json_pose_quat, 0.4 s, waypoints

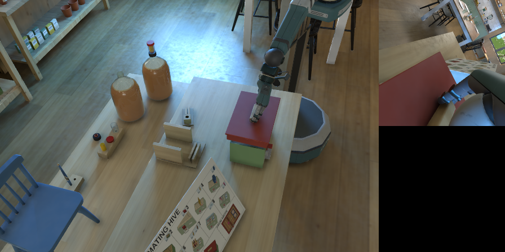R 121 -788 1024, -27 -14 -95, 45 -89 1, 79, tips 16 1 125, 20 90 128, 3 99 126. Base. Camera 596 -1702 2065, -47 49 -74, 78 62 -8
{"arm": {"position": [0.121, -0.788, 1.024], "rotation": [0.040, 0.962, 0.226, -0.150], "gripper": 0.079, "thumb": [0.016, 0.001, 0.125], "index": [0.020, 0.090, 0.128], "middle": [0.003, 0.099, 0.126]}, "base": [0.000, 0.000, 0.000]}

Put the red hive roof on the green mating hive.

{"arm": {"position": [0.122, -0.788, 1.015], "rotation": [0.044, 0.960, 0.229, -0.152], "gripper": 0.064, "thumb": [0.014, 0.023, 0.124], "index": [0.020, 0.093, 0.127], "middle": [0.004, 0.079, 0.125]}}
